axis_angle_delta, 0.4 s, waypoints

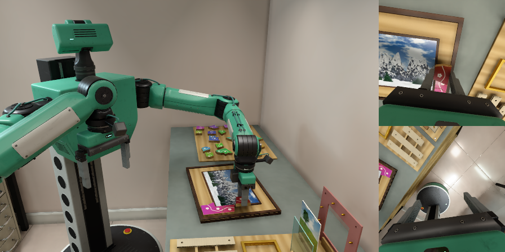R 448 -226 292, 0 -1 -100, 0 -100 1, 110. L 640 178 60, 0 0 -100, 67 -74 0, 38. Base. Camera 981 -581 638, -57 75 -35, 80 60 -1

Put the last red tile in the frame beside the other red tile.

right position: 0.0 0.0 0.0
left position: 0.2 -0.6 -0.7; rotation: -0.05 -0.07 1.00 3.0; gripper: 2.8
base: 0.0 0.0 0.0
